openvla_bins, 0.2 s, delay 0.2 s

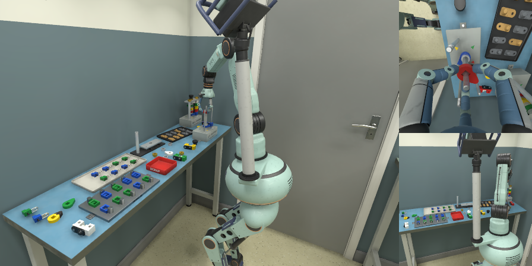R 45 -148 1523, -6 94 34, -48 -32 81, 31, tips 0 -23 146, 21 11 146, -20 12 146. Base. Camera 597, 3 -93 -36

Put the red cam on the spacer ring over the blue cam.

128 128 128 128 128 128 29 128 123 131 135 132 132 121 132 132 128 128 128
